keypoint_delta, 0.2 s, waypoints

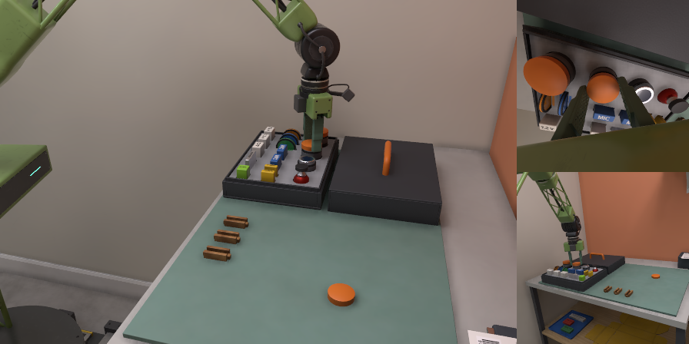R 126 432 1022, 0 100 0, 24 0 -97, 49. Base. Camera 1332, 0 44 90, 100 1 0

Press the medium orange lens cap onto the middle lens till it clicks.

R500503499502500490498500509 B500500500
